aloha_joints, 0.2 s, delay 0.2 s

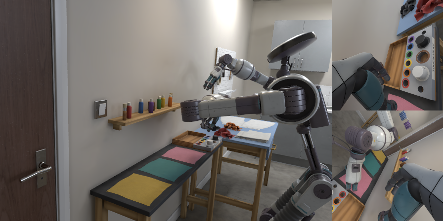R joints 108 76 -62 112 115 -72 -60, 626 -335 1262, 42 0 -91, 1 100 0, 58, tips 21 18 153, 30 97 154, 6 97 154. L joints 99 11 -92 116 32 -89 52, 574 -207 978, 30 26 -92, -70 72 -3, 55, tips 22 -20 153, 30 -96 155, 5 -95 155. Torso joints 487. Base. Camera 51 1520 1437, 44 -88 -19, -89 -46 6
[1.732, 0.190, -1.610, 2.025, 0.565, -1.549, 0.901, 0.46, 0.022, -0.020, 0.153, 0.030, -0.096, 0.155, 0.005, -0.095, 0.155, 1.889, 1.325, -1.090, 1.949, 2.005, -1.254, -1.048, 0.49, 0.021, 0.018, 0.153, 0.030, 0.097, 0.154, 0.006, 0.097, 0.154, 0.487, 0.000, 0.000, 0.000]

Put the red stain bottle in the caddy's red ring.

[1.784, 0.364, -1.561, 2.151, 0.642, -1.543, 0.837, 0.46, 0.022, -0.020, 0.153, 0.030, -0.096, 0.155, 0.005, -0.095, 0.155, 1.886, 1.325, -1.092, 1.949, 2.003, -1.252, -1.049, 0.50, 0.021, 0.018, 0.153, 0.030, 0.098, 0.154, 0.006, 0.097, 0.154, 0.488, 0.000, 0.000, 0.000]
